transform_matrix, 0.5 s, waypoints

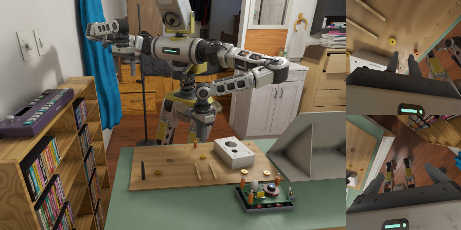R 320 -118 327, 0 0 -100, 0 -100 0, 110. L 274 301 91, 0 0 -100, -41 -91 -1, 27. Base. Camera 1013 748 569, -71 -58 -40, -63 78 0
right matrix: 1.000 0.000 0.000 0.320 0.000 -1.000 0.000 -0.118 0.000 0.000 -1.000 0.327; gripper: 0.110
left matrix: 0.912 -0.411 0.001 0.274 -0.411 -0.912 0.005 0.301 -0.001 -0.005 -1.000 0.091; gripper: 0.027
base: 0.000 0.000 0.000

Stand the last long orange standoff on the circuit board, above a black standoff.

right matrix: 1.000 0.000 0.000 0.320 0.000 -1.000 0.001 -0.118 0.000 -0.001 -1.000 0.327
left matrix: 0.918 -0.396 -0.002 0.251 -0.396 -0.918 0.003 0.259 -0.003 -0.002 -1.000 0.072; gripper: 0.030
